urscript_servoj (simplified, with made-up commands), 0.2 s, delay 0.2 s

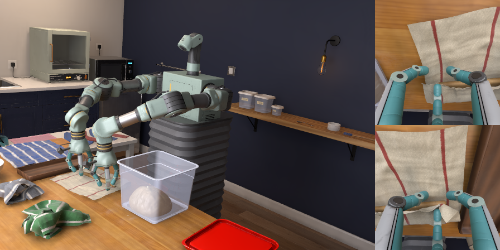R joints 91 5 -115 50 -96 90 -49, 609 -67 932, -9 0 -100, -45 -89 4, 42, tips 0 -29 147, 25 14 147, -25 15 147. L joints 96 11 -125 59 -86 81 -40, 599 118 931, -10 0 -100, 55 -83 -5, 42, tips 0 29 147, 25 -15 147, -25 -14 147. Torso joints 435. Base. Camera 1419 1318 1579, -70 -67 -25, -70 71 9
right: servoj([1.5821, 0.0918, -2.0115, 0.8733, -1.6717, 1.5650, -0.8525])
right: rq_move(180)
right: set_thumb([0.000, -0.029, 0.147])
right: set_index([0.025, 0.014, 0.147])
right: set_middle([-0.025, 0.015, 0.147])
left: servoj([1.6678, 0.1989, -2.1777, 1.0355, -1.5020, 1.4224, -0.7054])
left: rq_move(180)
left: set_thumb([0.000, 0.029, 0.147])
left: set_index([0.025, -0.015, 0.147])
left: set_middle([-0.025, -0.014, 0.147])
set_torso([0.435])
set_base([0.000, 0.000, 0.0000])

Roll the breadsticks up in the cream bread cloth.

right: servoj([1.6263, 0.1290, -2.0007, 0.9773, -1.7026, 1.5131, -0.7598])
right: rq_move(161)
right: set_thumb([0.000, -0.035, 0.147])
right: set_index([0.030, 0.017, 0.147])
right: set_middle([-0.030, 0.018, 0.147])
left: servoj([1.7163, 0.2281, -2.1735, 1.1231, -1.5363, 1.3682, -0.6206])
left: rq_move(163)
left: set_thumb([0.000, 0.034, 0.147])
left: set_index([0.029, -0.017, 0.147])
left: set_middle([-0.029, -0.017, 0.147])
